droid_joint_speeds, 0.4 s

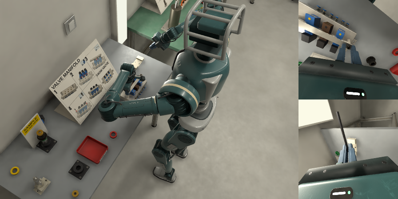R joints 62 77 -93 131 -150 55 -19, 411 -287 121, 57 4 -82, -82 -5 -58, 5. L joints 72 31 -95 109 -109 82 -87, 381 84 92, -1 0 -100, -23 97 0, 17. Torso joints 481. Base. Camera -80 877 1419, 20 -51 -84, -88 -46 7

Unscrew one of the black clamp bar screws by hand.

[0.00, 0.00, 0.00, 0.00, 0.00, 0.00, 0.00, 1.00, 0.13, -0.02, -0.15, 0.00, 0.06, -0.10, -1.64, 1.00, 0.000, 0.000, 0.000, 0.000]
